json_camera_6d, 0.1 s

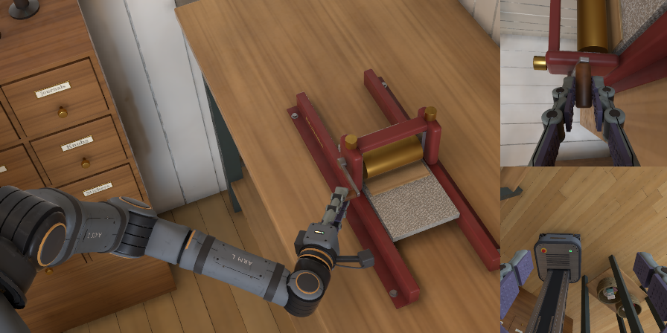R 50 718 781, 10 61 78, -42 74 -53, 106. L 174 66 1440, 37 -67 65, 17 73 66, 17. Camera 2197, -11 -61 -78
{"right": {"position": [0.050, 0.718, 0.781], "rotation": [0.901, 0.273, -0.336, -0.420, 0.740, -0.525], "gripper": 0.106}, "left": {"position": [0.174, 0.066, 1.440], "rotation": [0.915, 0.131, -0.381, 0.170, 0.731, 0.661], "gripper": 0.017}}

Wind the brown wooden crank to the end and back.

{"right": {"position": [0.050, 0.716, 0.781], "rotation": [0.901, 0.273, -0.336, -0.420, 0.739, -0.526], "gripper": 0.106}, "left": {"position": [0.170, 0.078, 1.493], "rotation": [0.894, 0.040, -0.447, 0.220, 0.828, 0.515], "gripper": 0.000}}
